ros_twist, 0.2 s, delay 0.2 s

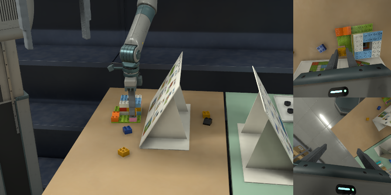R 714 -5 1375, 0 0 -100, 0 100 0, 128. L 248 468 873, 0 0 -100, -81 59 0, 31. Base. Camera 1545 -321 1604, -76 51 -40, 56 83 -2

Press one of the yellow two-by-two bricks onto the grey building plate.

right_twist: {linear: {x: 0.000, y: 0.000, z: 0.000}, angular: {x: 0.00, y: 0.00, z: 0.00}}
right_gripper: {position: 0.128}
left_twist: {linear: {x: 0.004, y: 0.001, z: 0.001}, angular: {x: -0.01, y: 0.01, z: 0.00}}
left_gripper: {position: 0.042}
cmd_vel: {linear: {x: 0.000, y: 0.000}, angular: {z: 0.00}}
